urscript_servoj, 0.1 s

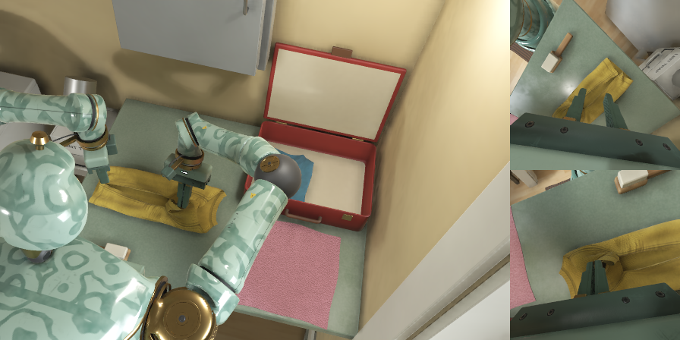R joints 114 20 -119 90 -82 91 -147, 452 -97 60, -39 2 -92, 6 100 0, 3. L joints 100 29 -77 116 140 -127 73, 418 87 162, 0 0 -100, 86 50 0, 33. Torso joints 253. Base. Camera -136 -354 1114, 57 8 -81, 25 -96 8
servoj([1.9940, 0.3528, -2.0808, 1.5658, -1.4382, 1.5928, -2.5713]) # right
rq_move(249) # right
servoj([1.7464, 0.5042, -1.3435, 2.0321, 2.4383, -2.2152, 1.2755]) # left
rq_move(179) # left
set_torso([0.253])
set_base([0.000, 0.000, 0.0000])

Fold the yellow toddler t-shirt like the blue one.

servoj([1.9646, 0.3340, -2.0868, 1.4813, -1.4138, 1.6299, -2.6185]) # right
rq_move(251) # right
